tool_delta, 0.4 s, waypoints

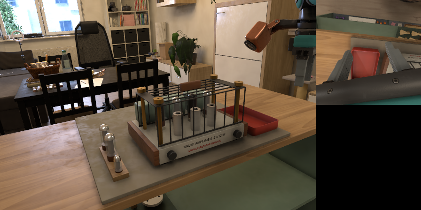R 400 174 616, 0 100 0, -71 0 -71, 64. Camera 399, -2 35 94, 100 6 0

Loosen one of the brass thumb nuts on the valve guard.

R373550419500500554474
